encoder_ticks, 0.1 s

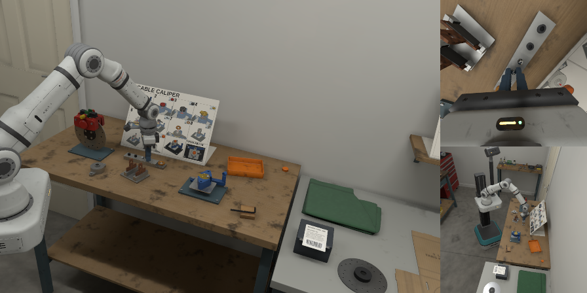R joints -37 47 90 0 42 36, 540 357 32, 0 0 -100, -1 100 0, 10. Torso joints 541. Base. Camera 379 -1023 852, 29 83 -47, 95 -28 10
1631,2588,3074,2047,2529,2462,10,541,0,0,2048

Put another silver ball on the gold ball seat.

1639,2568,3075,2047,2547,2453,0,541,0,0,2048
